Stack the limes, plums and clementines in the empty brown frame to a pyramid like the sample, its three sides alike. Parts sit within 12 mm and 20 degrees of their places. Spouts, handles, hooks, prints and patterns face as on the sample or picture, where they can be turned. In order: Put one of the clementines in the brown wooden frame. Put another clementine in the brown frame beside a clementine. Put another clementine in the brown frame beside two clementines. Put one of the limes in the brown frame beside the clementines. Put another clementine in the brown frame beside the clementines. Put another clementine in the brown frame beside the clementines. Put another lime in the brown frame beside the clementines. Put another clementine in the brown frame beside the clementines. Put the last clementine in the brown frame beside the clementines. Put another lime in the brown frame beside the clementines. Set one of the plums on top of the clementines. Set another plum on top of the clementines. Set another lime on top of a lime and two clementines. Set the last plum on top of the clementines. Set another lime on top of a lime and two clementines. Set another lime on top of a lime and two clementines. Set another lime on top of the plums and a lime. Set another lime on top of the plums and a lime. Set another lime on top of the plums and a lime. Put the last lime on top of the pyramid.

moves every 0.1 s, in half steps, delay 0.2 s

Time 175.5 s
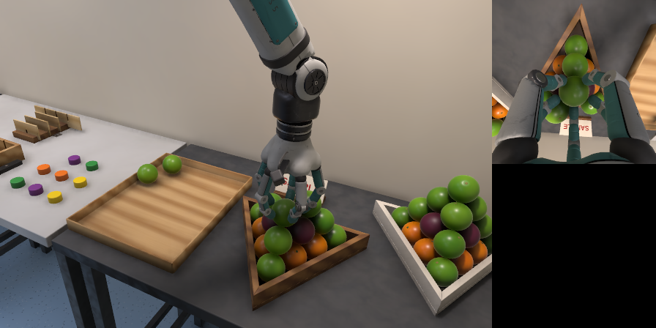C529 R521601393500600500470500596053t500466647i534489647m521529647r479528647l467489647e463463358

R498496498t500501500i499500500r501499500
R498484498
R498472500t500498501i501500500m501501500r499501501l499500500
R490458508t500497500r499501500
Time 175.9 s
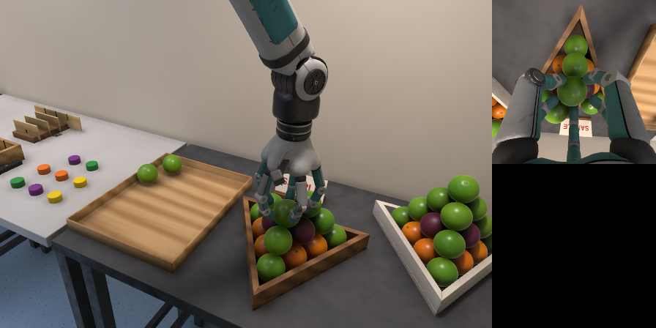C529 R521601393500600500470500596053t500466646i534489647m521528647r480528646l466489647e462462357

R479454521500502500500r499501500
R458464546t500499500
R440482566500504500500i500499499
R433496579
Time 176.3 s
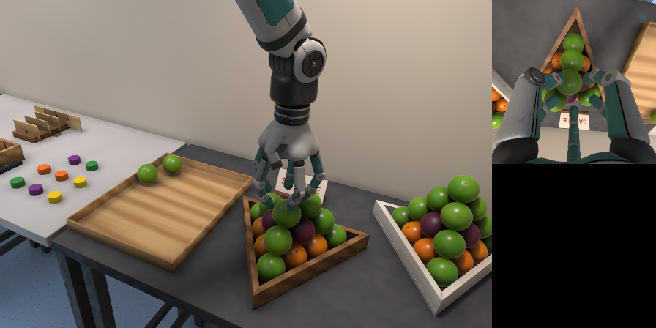C529 R518593397501600500471500596056t500464646i535489647m522529647r479529647l465489647e457456358

R433504581500504500500
R431510581
R431512579502504502500
R433514579502504502500
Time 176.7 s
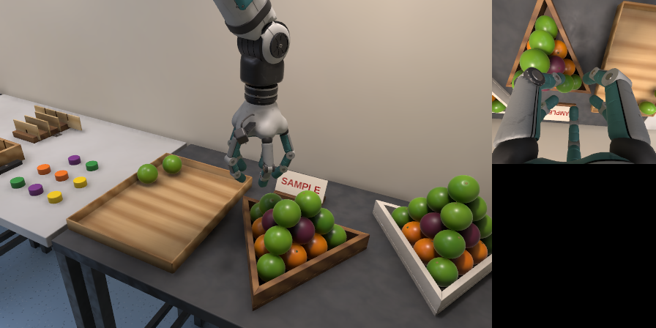C529 R504592414501600499474501597057t500463647i535488646m522529647r479529647l465489647e450456367

R433516577502504500500
R431518577
R433518579502504500500
R433520577500504502500
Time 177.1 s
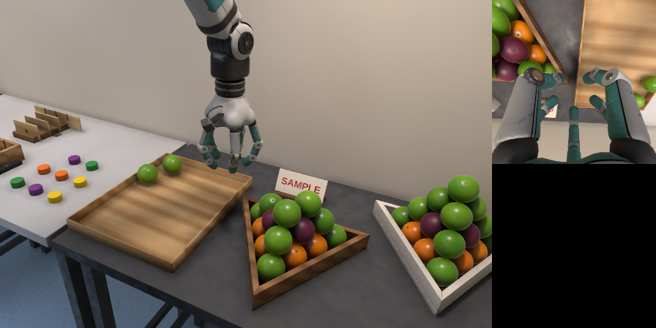C529 R489596431501600500477500597057t500463647i535488646m522529647r479529647l465489647e443460377

R433520577
R433520577502502500500
R433522577502504500500
R433524577502504500500
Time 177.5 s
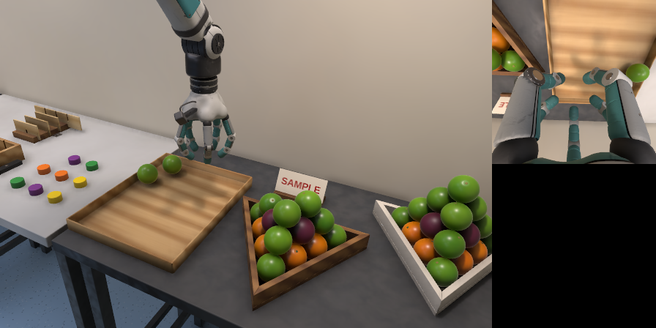C529 R474601448500600499479501598057t500463647i535488646m522529647r479529647l465489647e436467386

R435528576500504500500
R437532574500504500500
R440534568
R450534554502502502500
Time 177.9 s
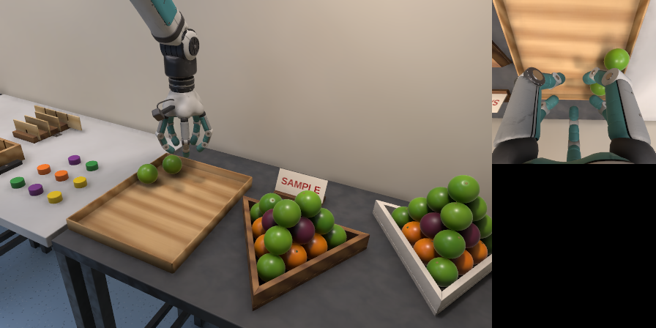C529 R460607465501600499482501598057t500463647i535488646m522529647r479529647l465489647e429478396

R465532537
R481526521502502500500
R492516508
R498506500
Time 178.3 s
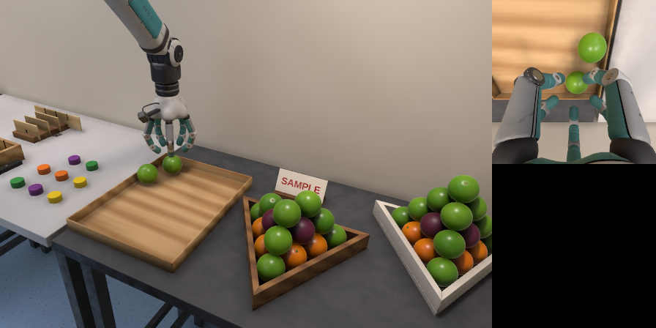C529 R450614476500600499483501599057t500463647i535488646m522529647r479529647l465489647e425489400

hold
hold
hold
hold
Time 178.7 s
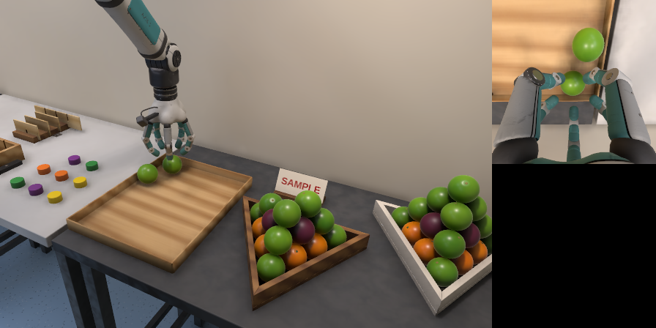C529 R450616477500600500484500599057t500463647i535488646m522529647r479529647l465489647e425490401

hold
hold
R500496496
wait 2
R500500498
R502516498
R504532500
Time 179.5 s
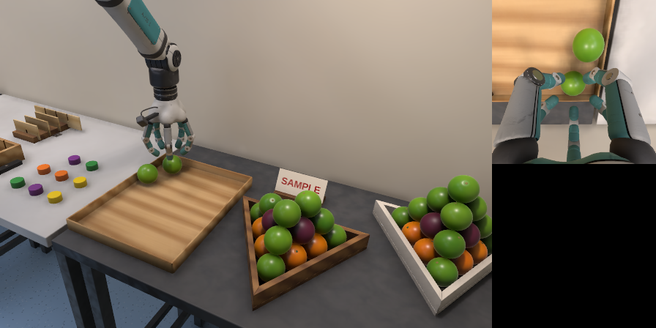C529 R450616477500600500484500599057t500463647i535488646m522529647r479529647l465489647e425490401

R504536500
R502528500t500502500i499501500m499499500r501499500l502500500
R500518498502500500500t500505500i496502500m497496500r503496500l506501500
R498512496t500508500i493503500m495493500r505493500l509502500
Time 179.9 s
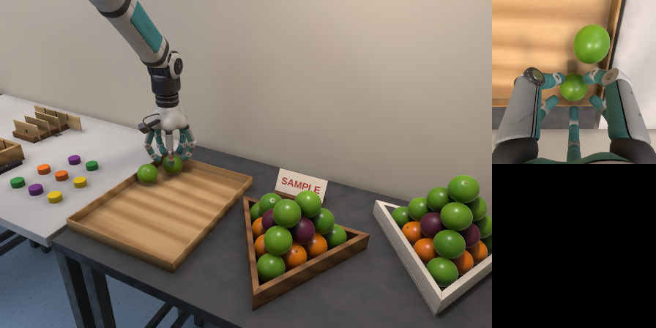C529 R451623477500600499484501599057t500464647i535488646m522529647r479529647l465489647e426496402

Rt500510500i490503500m493491500r506491500l510503500
Rt500499500m500500499r500500499l500500499
R500502496t500505498i495501498m496495497r504495497l507502497
Rt500509496i490503495m493490494r508489494l513504494
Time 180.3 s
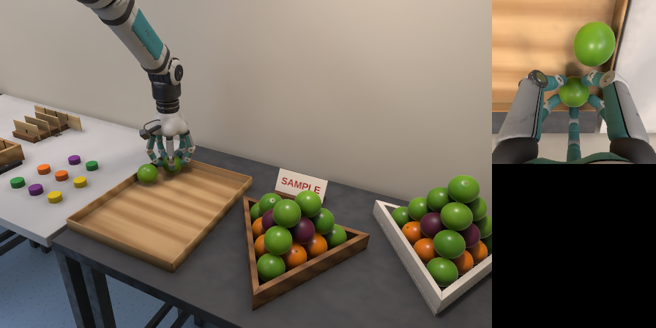C529 R451625477500600500484500599048t500469648i530491648m519526648r481526648l470490648e426497402

Rt500513495i487504493m490486493r511486493l517506493
Ri486504493
Rl515505493
hold
Rt500511495m491488494r509487493
hold
R498492496
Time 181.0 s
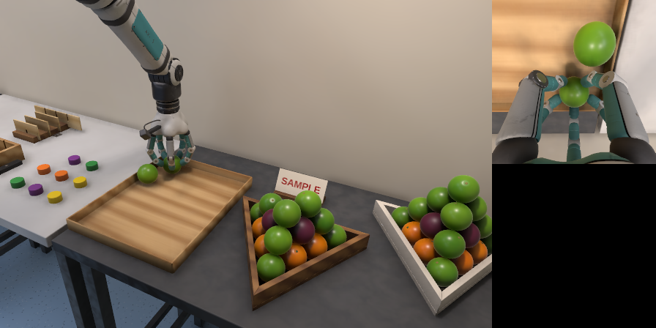C529 R451625477500600500484500599046t500469647i529491646m518525646r482525646l472491646e426497402

R500484496
R506466492500498500500
R513454481500496500500
R533444463500494500500
R552442444500492500500
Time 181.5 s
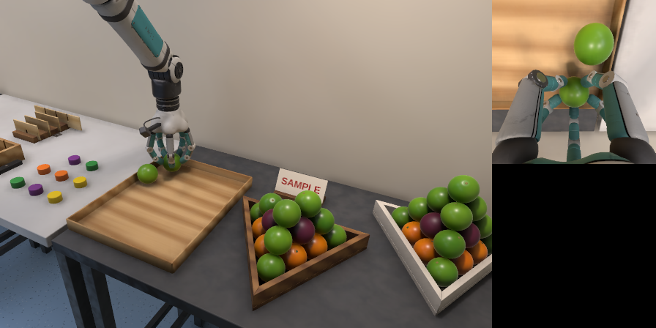C529 R451621476500600500483500598046t500469646i529491646m518525646r482525646l472491646e426491401

R566446434500490500500
R569454427500488500500
R569460425500488500500
R571462423500488500500
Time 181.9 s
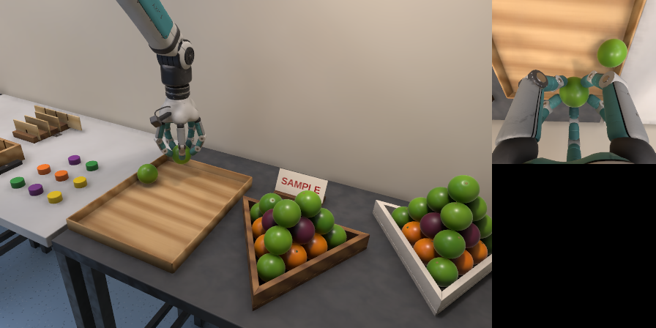C529 R463610465500600500476500597046t500469646i529491646m518525646r482525646l472491646e433477394

R573464423498486500500
R573466423498486500500
R573468423500488500500
R573470421500488500500
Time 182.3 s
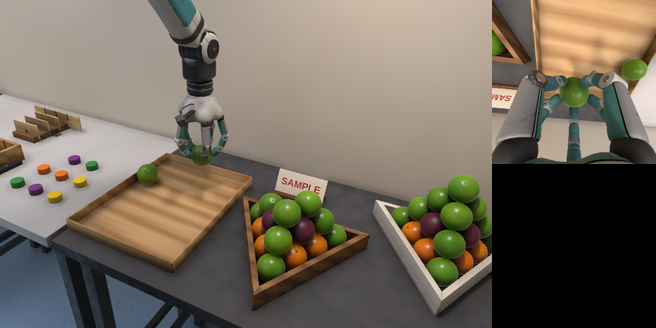C529 R479602449500600500467500594046t500469646i529491646m518525646r482525646l472491646e441468385

R573472421500488498500
R573472423500486498500
R573474421498486500500
R575474421498488500500
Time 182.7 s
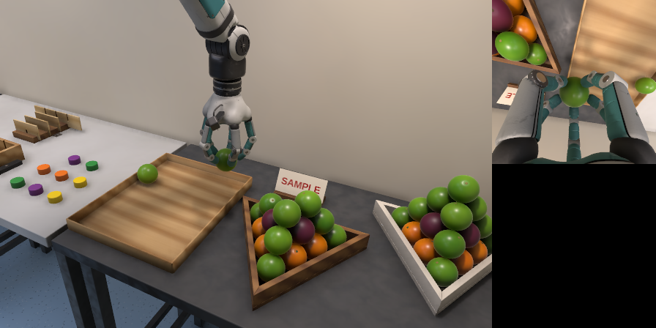C529 R495597433500600501458499591046t500469646i529491646m518525646r482525646l472491646e448462375

R573478421500488500500
R571482425500488500500
R562490434500490498500
R548500448500492498500
